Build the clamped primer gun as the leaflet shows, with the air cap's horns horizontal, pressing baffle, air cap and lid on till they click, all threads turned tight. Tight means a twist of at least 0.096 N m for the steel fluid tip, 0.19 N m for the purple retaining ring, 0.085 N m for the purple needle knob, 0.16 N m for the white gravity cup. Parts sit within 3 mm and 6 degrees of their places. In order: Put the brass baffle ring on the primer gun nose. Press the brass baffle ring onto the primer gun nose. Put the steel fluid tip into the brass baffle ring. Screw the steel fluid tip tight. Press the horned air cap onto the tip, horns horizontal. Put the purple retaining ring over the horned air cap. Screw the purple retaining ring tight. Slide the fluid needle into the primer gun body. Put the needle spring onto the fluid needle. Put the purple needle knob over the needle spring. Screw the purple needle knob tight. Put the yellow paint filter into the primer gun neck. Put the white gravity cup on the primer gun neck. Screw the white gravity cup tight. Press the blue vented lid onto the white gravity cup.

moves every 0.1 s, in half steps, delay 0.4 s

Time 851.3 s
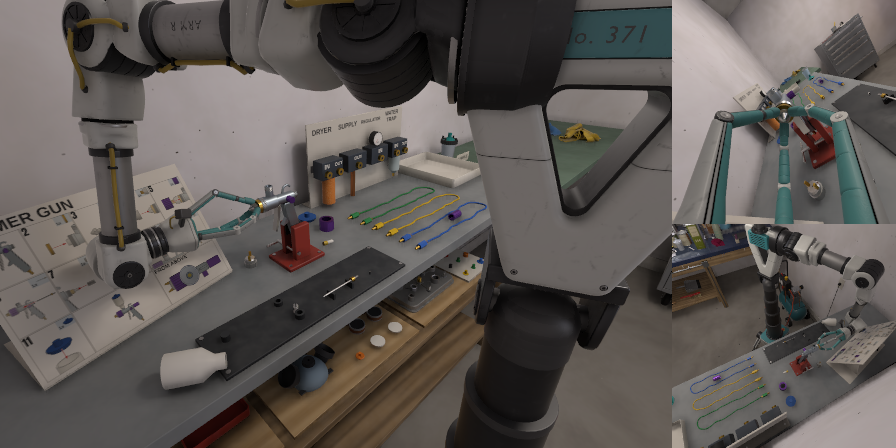C528 R446587436574500568510599489014t500487699i512506699m488507699e421498388

R504498501611500601500m520485490
R504498501611500601500
R504498501611500601500t500515495i481492493m517486492
R503498500611500599500t500513496i484493494m514487493
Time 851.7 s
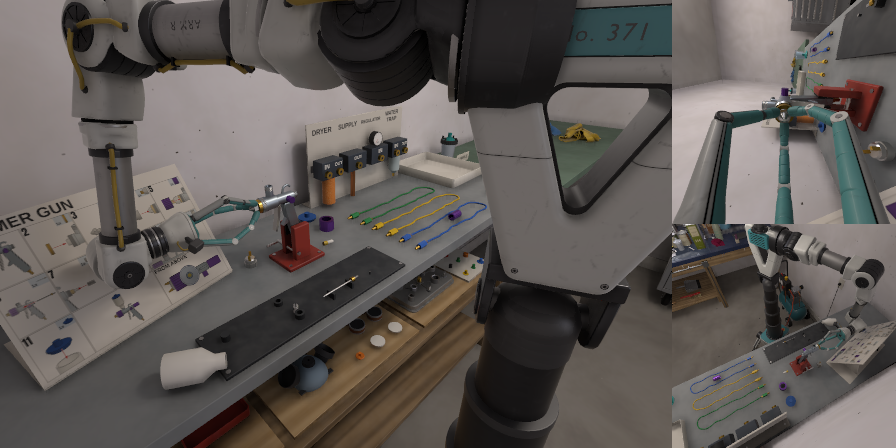C528 R446587436574500567459579546014t500487699i512506699m489507699e421498388

R504498501611500599500t500515495i481492493m516486492
R504498501611500599500t500514495i484493494m515487493
R504496501613500600500e499510502
R504496501608500596500t500515495i482491493m517486492
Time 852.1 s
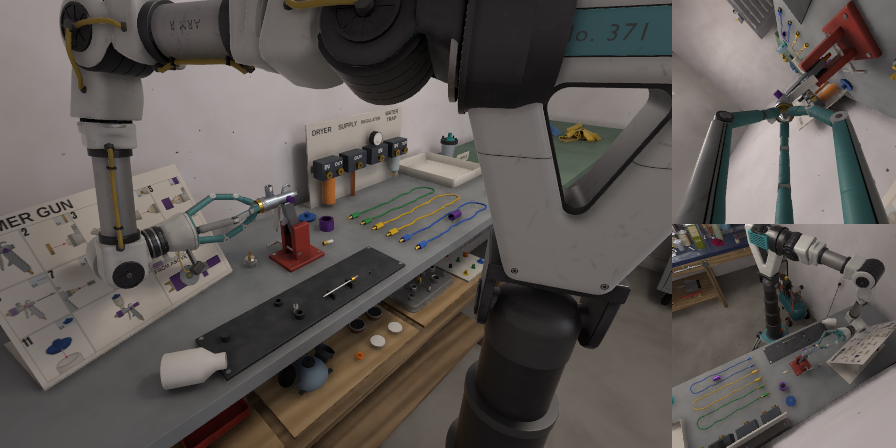C528 R446587436574500567433507574014t500487699i512506699m488507699e421498387

R504496501585500577500t500517494i479490492m519485491
R504496501559500552500t500518493i478490491m520484490
R504496501531500528500t500516494i480491492m518485491
Rt500518493i478490491m520484490
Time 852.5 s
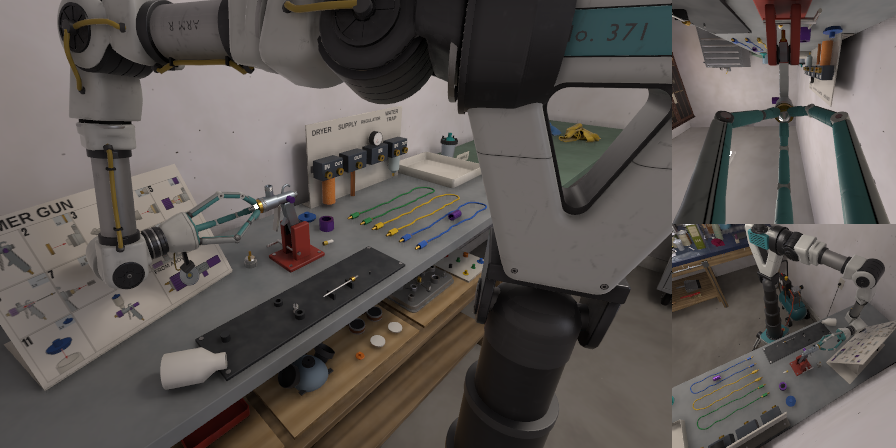C528 R446588436574500567450432554014t500487699i512506699m488507699e421498388

Rt500516494i480491492m518485491
Rt500518493i478490491m520484490
hold
hold
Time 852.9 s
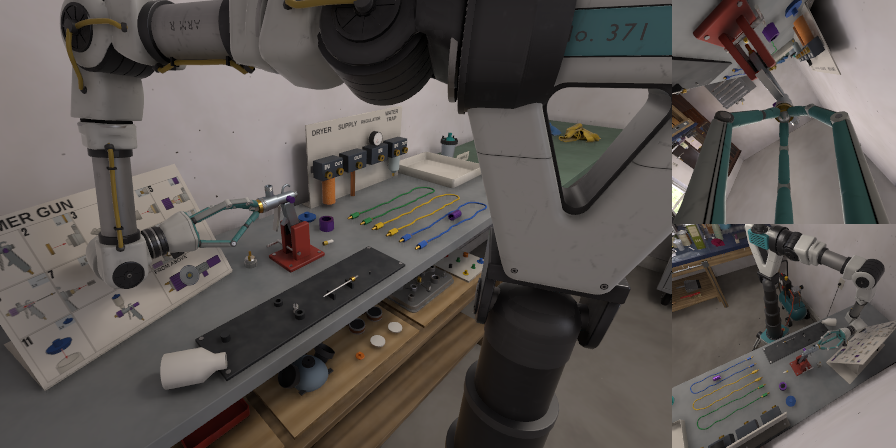C528 R446588436574500567474408528014t500487699i512506699m488507699e421498388

R504498498495500496500t500509497i489495496m510492496
R504498498488500489500t500500501i500500501m500500501
R504498498472500474500t500499500i501500500m499501500
R504498501454500458500t500498500i502500500m499501500
R504498501431500438500t500498499i502500499m498501499
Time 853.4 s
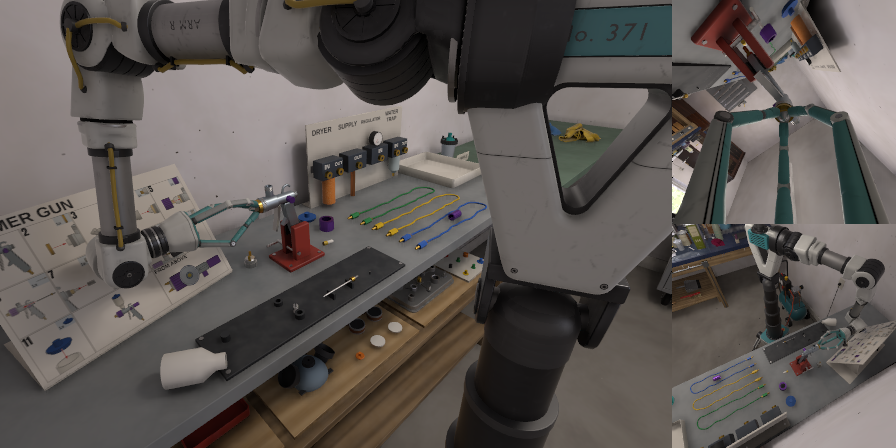C528 R446587436574500567475407528014t500487699i512506699m488506699e421498388

R504498501414500425500t500498500i503500500m498502500
R503498500402502414500t500496500i505501500m496503500
R503498500397502410500i505502500
R503498500395500406500i504502500
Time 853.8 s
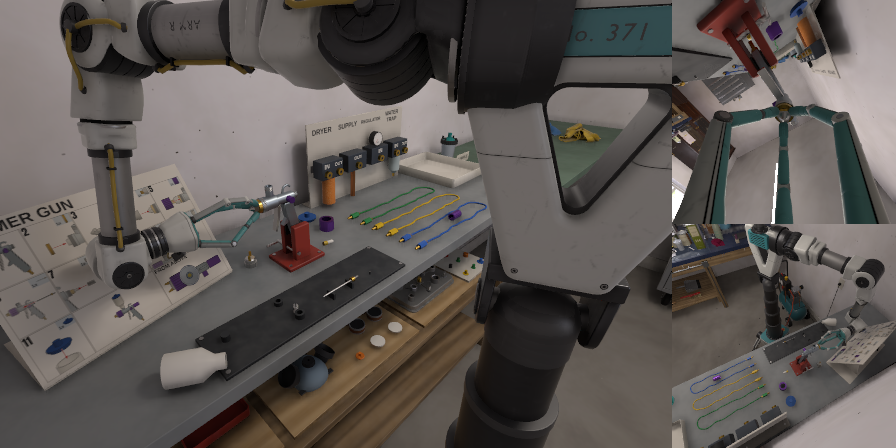C528 R446587436574500567461418542018t500484699i513508699m487507699e421498388

R501498498394500408500t500499500i501501500
R501498498394500408500
R501498498395500406500
R503498500395500406500
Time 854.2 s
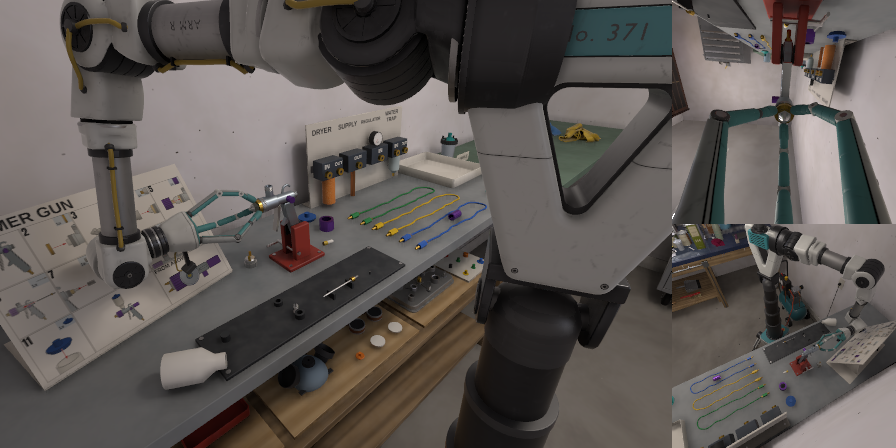C528 R446587436574500567435474572027t500480699i518510699m483510699e421498388

R503498500395500406500
R503496500395500406500e500510503
R503496500394500408500
R503498500394500408500
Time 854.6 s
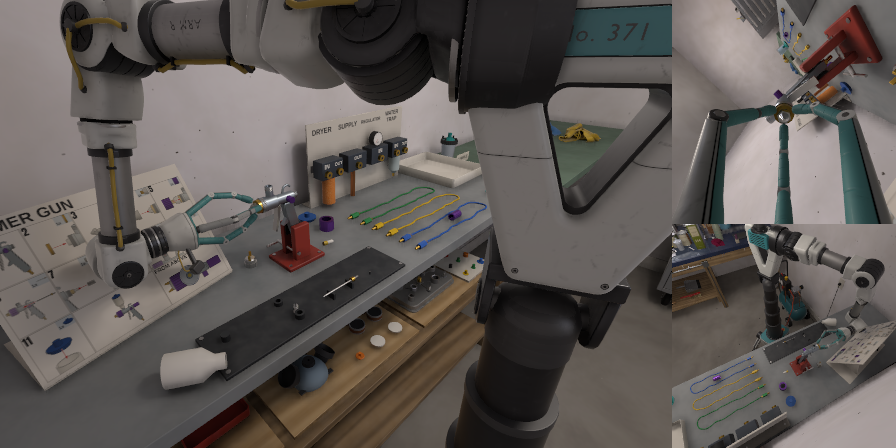C528 R446588436574500567442549564028t500480699i518510699m482510699e421498387

R503498500395500406500
R503498500395500406500
R501496498395500406500
R501496498395500406500
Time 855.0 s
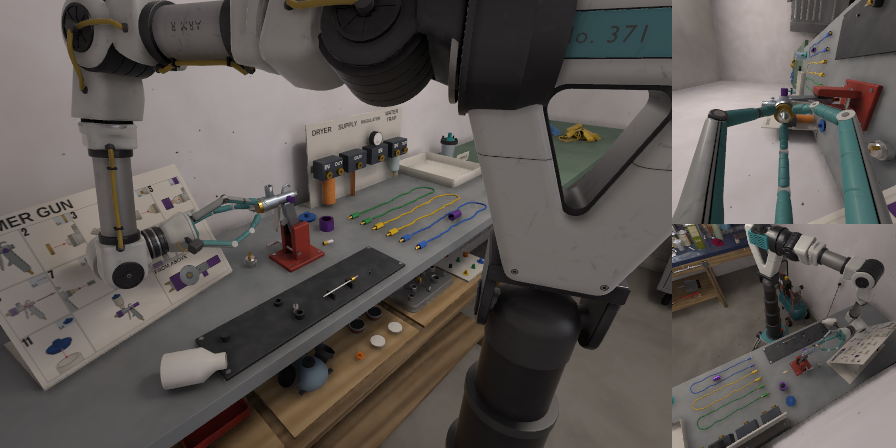C528 R446588436574500567482596520028t500480699i518510699m482510699e421498388

R503496500395500406500
R504498498395500406500
R504498498395500406500
R503498500394500408500
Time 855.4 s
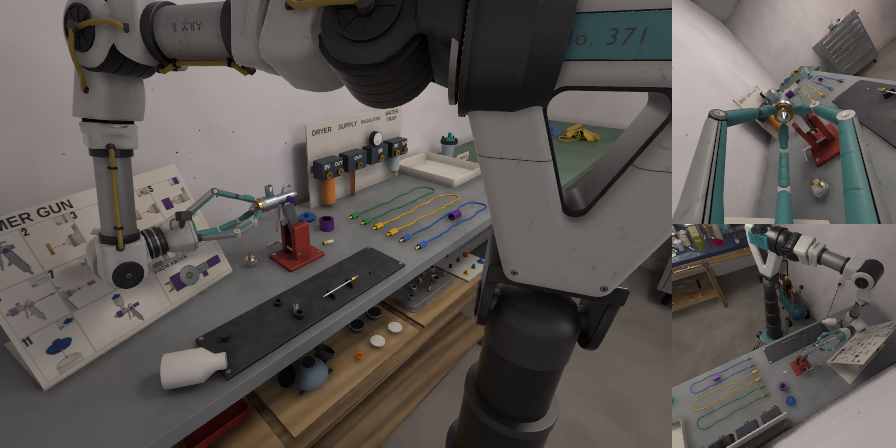C528 R446588436574500567532588464028t500480699i518510699m482510699e421498388

R503498500394500408500
R503498500394500408500
R501498498394500408500
R501496498395500406500e499510504
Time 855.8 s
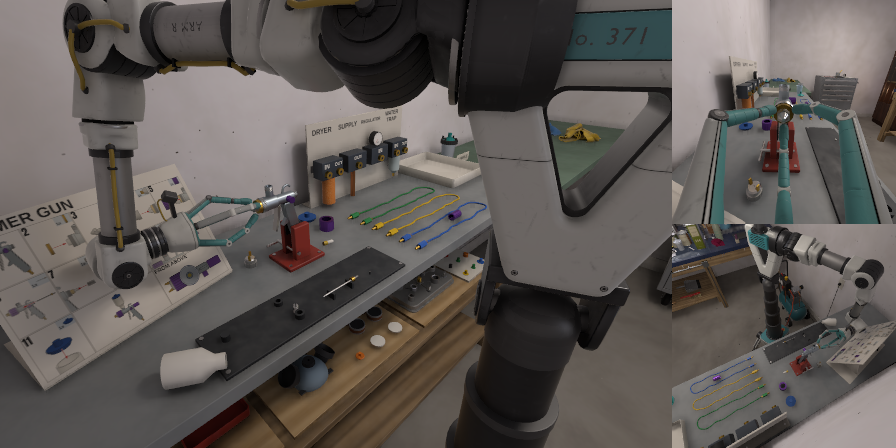C528 R446587435574500567564529429028t500480699i518510699m482510699e421498388

R501496498399498411500
R503498500427498435500
R503498500458500463500
R503498500
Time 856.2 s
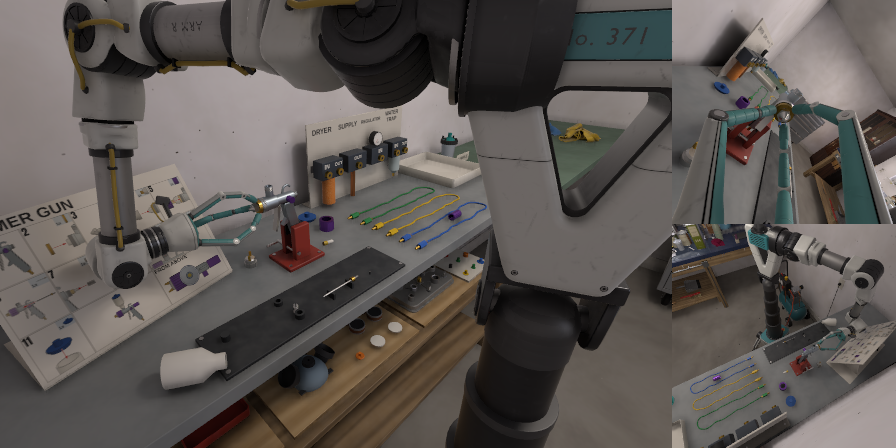C528 R446588436574500567559454434028t500480699i518510699m482510699e421498388

hold
hold
hold
Rt500505500i496498500m504498500
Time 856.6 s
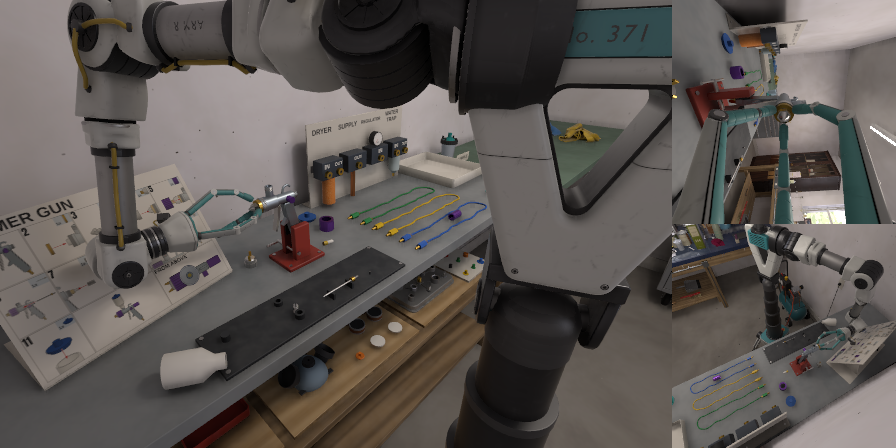C528 R446587436574500567536416460028t500480699i518510699m482510699e422498389

Rt500510500i491495500m509495500
Rt500502499i497499499m503499499
Rt500507498i490495497m510494497
Rt500513495i484491493m517490493
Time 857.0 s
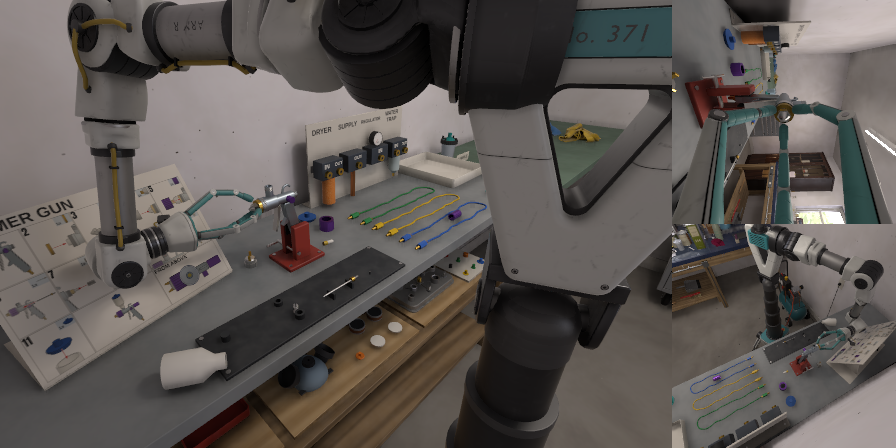C528 R446588436574500567535415461026t500481699i518510699m483510699e422498389

Rt500517494i479488491m521488491
Ri480489492
hold
hold
R503496500506500505500
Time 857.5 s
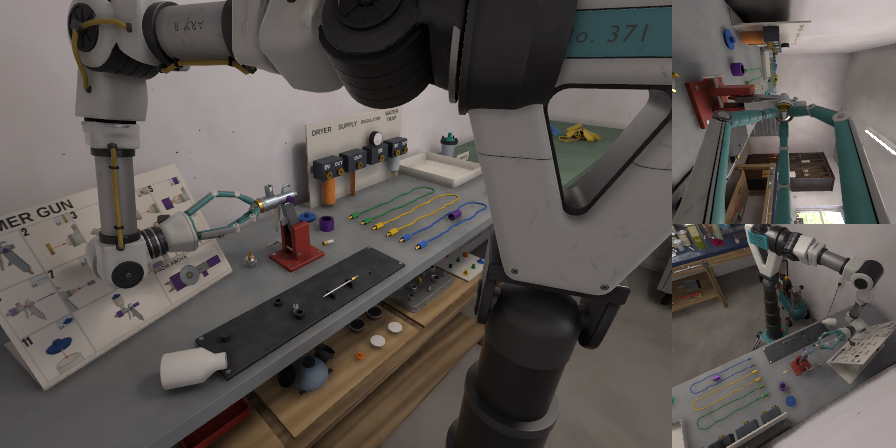C528 R446588436574500567535415461013t500487698i512507698m489507698e422498389

R503496500513500512500
R503496500530500527500
R504496501549500545500
R504496501572500564500
R506496499591500581500
R506496499604500591500
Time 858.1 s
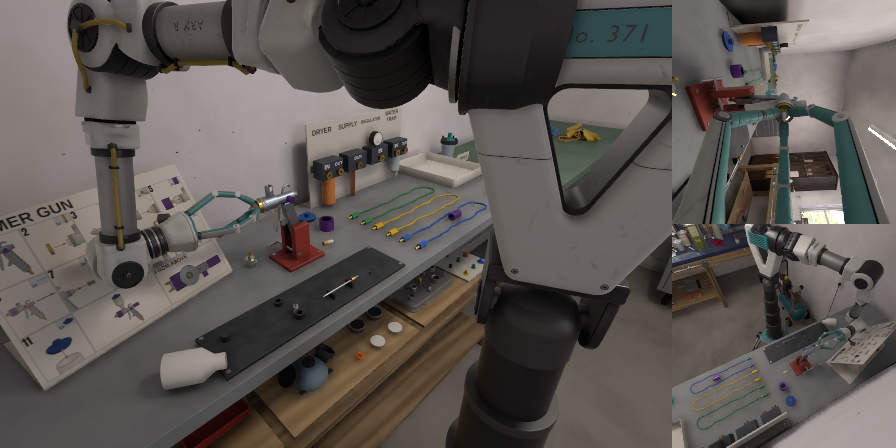C528 R446588436574500567540420456013t500487698i512507698m489507698e422498389

R506496499609500597500
R504498498611500599500
R504496498611500599500
R506496499611500599500
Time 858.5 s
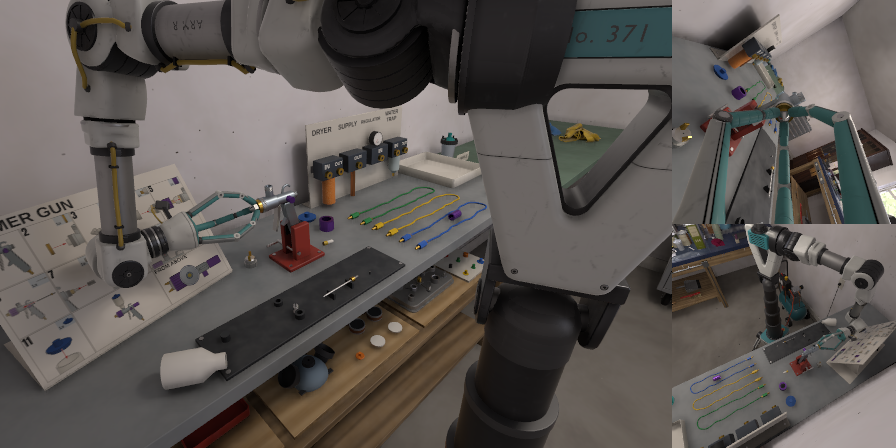C528 R446588436574500567564467430013t500487698i512507698m489506698e422498389

R504496498609500597500
R504498498598500589500
R506498499587500578500
R504498498573500565500
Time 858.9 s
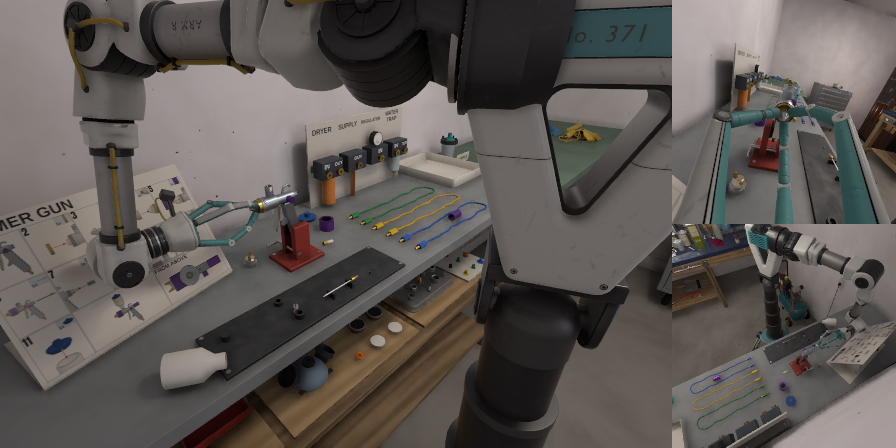C528 R446587436574500568560547435013t500487698i512507698m489506698e421498388

R504498498564500558500
R504498498559500555500e499510502
R504498498556500552500
R504498498555502549500
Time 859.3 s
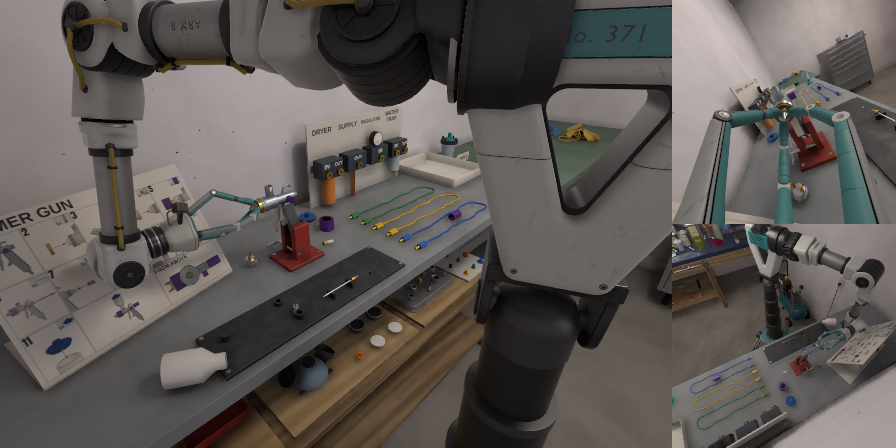C528 R446587436574500568527592471013t500487698i512507698m489506698e421498388

R504498498552502547500
R504498498543500540500
R504498498536500532500
R504498498530500527500
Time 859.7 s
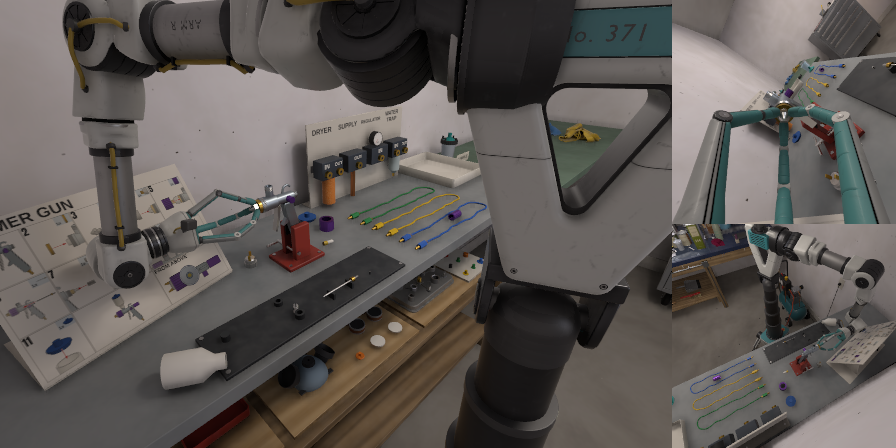C528 R446587436574500568498600502013t500487698i511507698m489506698e421498389

R504498498526500525500
R504498498525500524500
R504498498525500524500
R504498498525500524500
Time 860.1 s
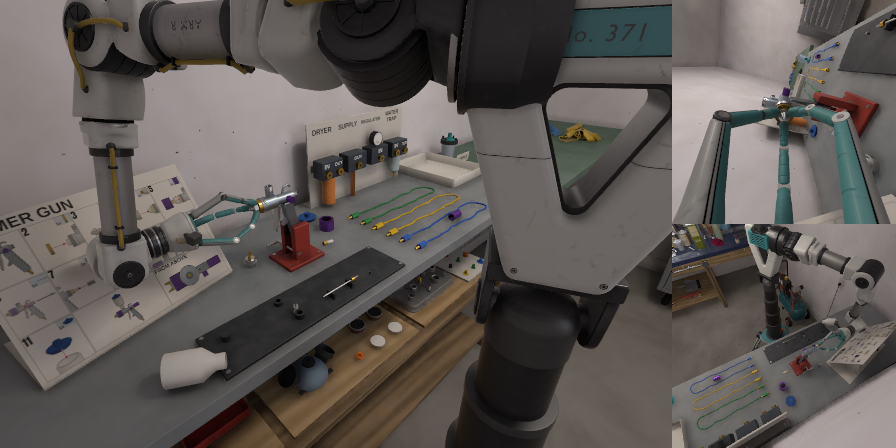C528 R446587436574500568478595524013t500487698i511507698m489507698e421498388

R504498498526500522500
R504498498526500522500
R504498498526500522500
R504498498525500524500
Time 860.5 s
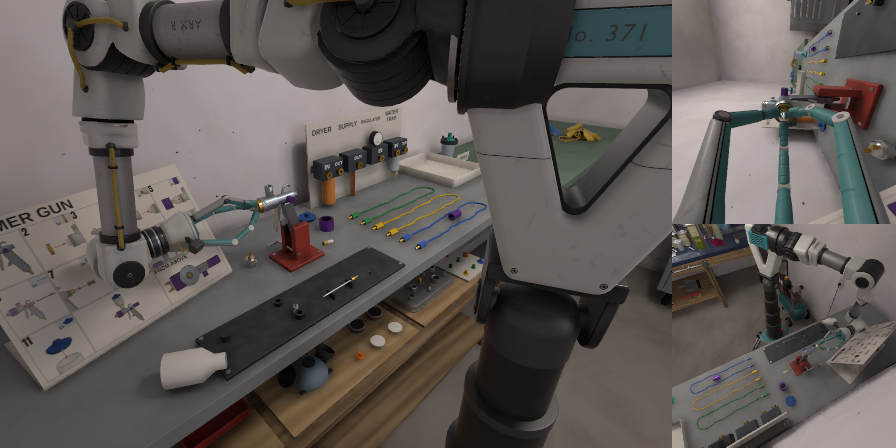C528 R446587436574500568466587537013t500487698i511507698m489507698e421498388

R504498498525500524500
R504498498525500524500
R504498498525500524500t500514495i479491491m519486491
R504500498525500524500
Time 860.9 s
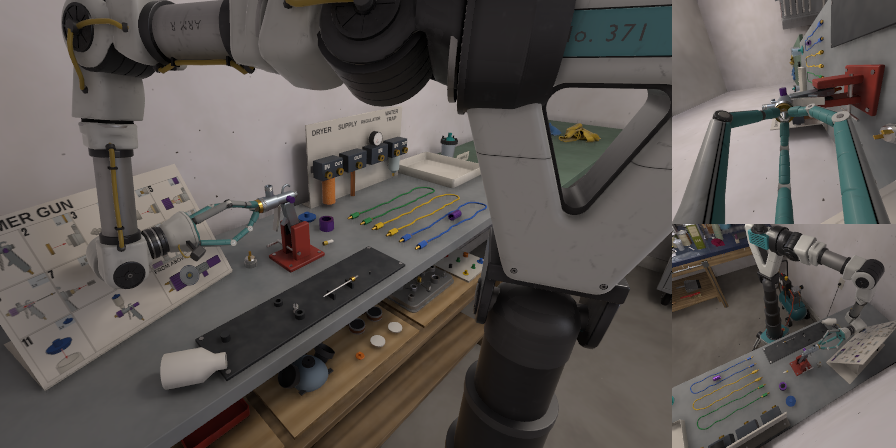C528 R446587436574500568456575549013t500487698i512506698m489508698e421498388

R504500498525500524500i478492491m518485491
R504500498525502524500
R504500498525502524500i478493491m517484491
R503500500521500518500
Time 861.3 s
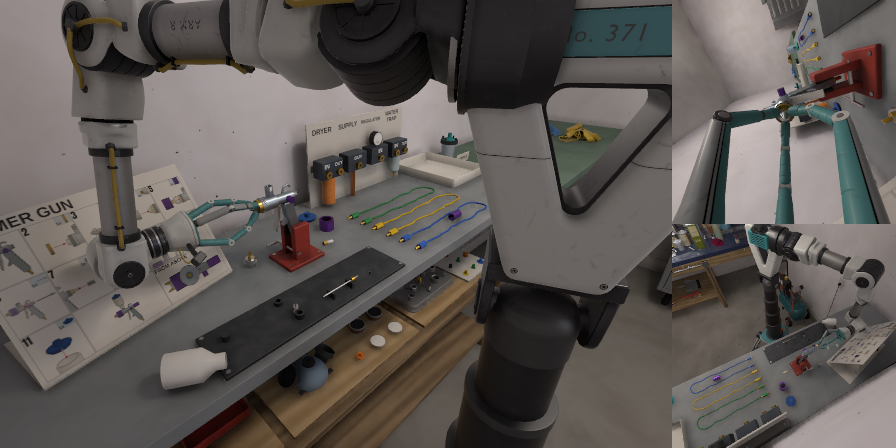C528 R446587436574500568447562558014t500487698i513506698m490508698e421498388

R504500498515500514500
R504500498510500510500i477494491m516483491
R504500498508500509500
R503500500508500509500i476495491m516482491
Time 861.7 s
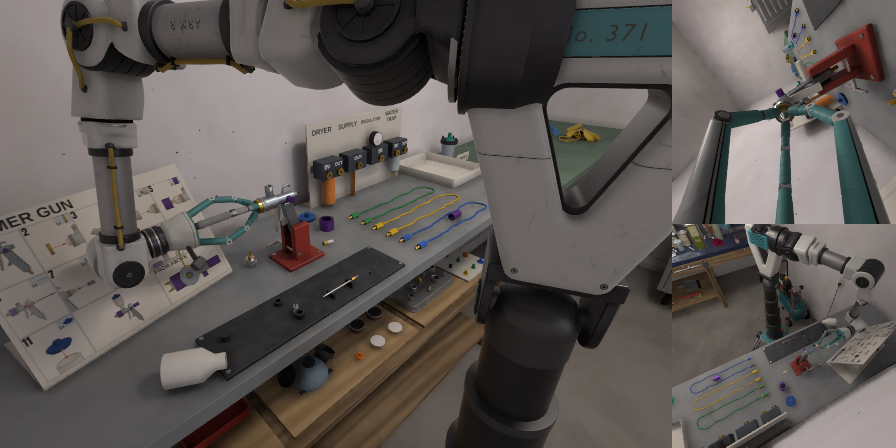C528 R446587436574500567440546566014t500487698i513505698m490509698e421498388

R503498500500500500500
hold
R503498500495500496500i476496491m515481491
hold
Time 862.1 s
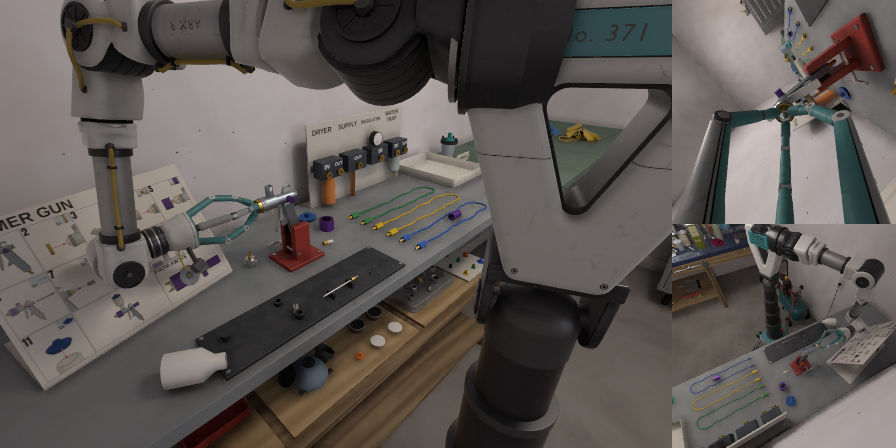C528 R446587436574500567438539568014t500487698i513505698m490509698e421498388

hold
Rt500511496i481495493m513487493
Rt500504499i492499498m505494498
Rt500499500i501500500m499500500
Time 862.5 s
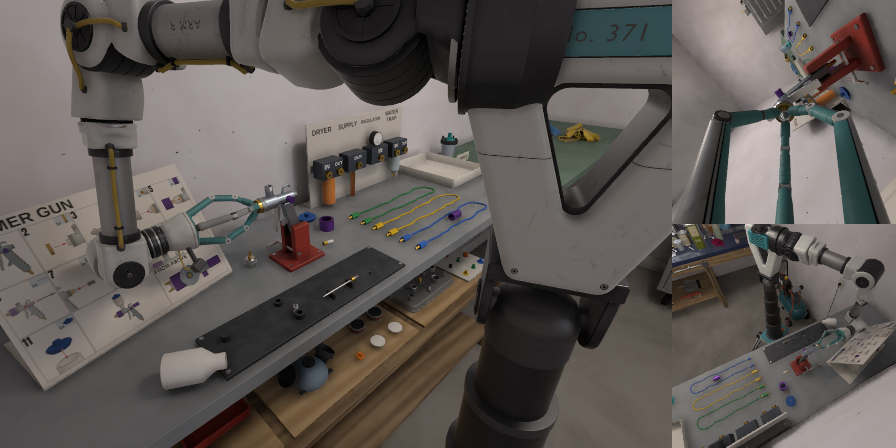C528 R446587436574500568439541567014t500487698i513506698m490508698e421498388

Rt500499500i501501500m499500500
Rt500498500i501501500m498501500
Rt500498500i501502500m498501500
Rt500495500i504503500m495502500
Rt500495501i504504501m494502501
Rt500495501
Rm496500501
Rt500498500i501501500
Rt500499500
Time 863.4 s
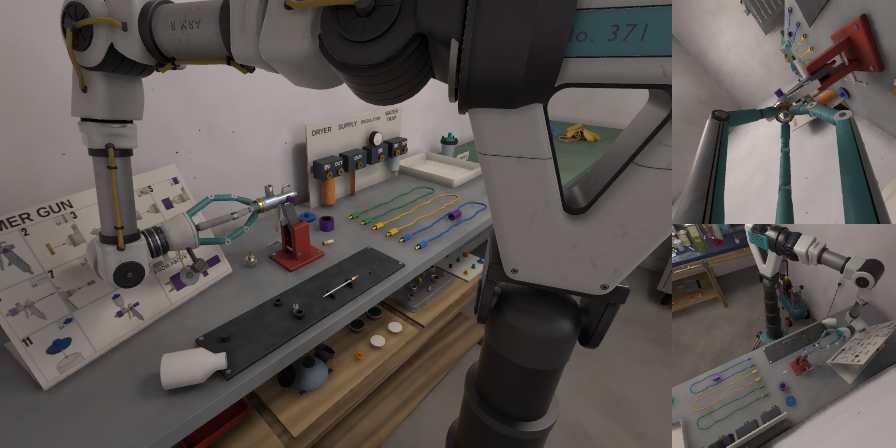C528 R446587436574500567439541567024t500482698i517508699m485511699e421498388

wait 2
R485498484500500503500t500496500i504502500m496502500
R468500473498502509500
R463508480492504527500i503502500m497502500
R470514500486506545500
